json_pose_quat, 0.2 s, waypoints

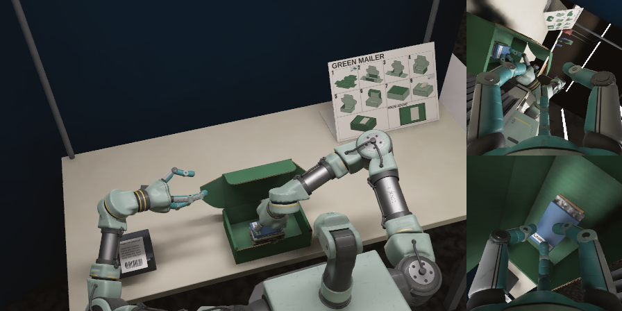R 482 5 74, 43 9 -90, -90 3 -43, 31, tips 0 -23 147, 21 12 147, -20 11 146. L 528 203 255, 22 -94 -26, 83 3 56, 74, tips 0 42 147, 36 -21 147, -43 -25 147. Base. Camera -507 337 1409, 69 -17 -70, -28 -96 -4
{"right": {"position": [0.482, 0.005, 0.074], "rotation": [0.191, -0.685, 0.692, -0.123], "gripper": 0.031, "thumb": [0.000, -0.023, 0.147], "index": [0.021, 0.012, 0.147], "middle": [-0.020, 0.011, 0.146]}, "left": {"position": [0.528, 0.203, 0.255], "rotation": [0.568, 0.661, 0.441, -0.215], "gripper": 0.074, "thumb": [0.000, 0.042, 0.147], "index": [0.036, -0.021, 0.147], "middle": [-0.043, -0.025, 0.147]}, "base": [0.000, 0.000, 0.000]}

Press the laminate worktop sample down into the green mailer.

{"right": {"position": [0.481, 0.003, 0.066], "rotation": [0.188, -0.685, 0.694, -0.121], "gripper": 0.048, "index": [0.039, 0.030, 0.151], "middle": [-0.021, 0.011, 0.146]}, "left": {"position": [0.540, 0.224, 0.244], "rotation": [0.525, 0.623, 0.507, -0.282], "gripper": 0.069, "middle": [-0.036, -0.021, 0.147]}}
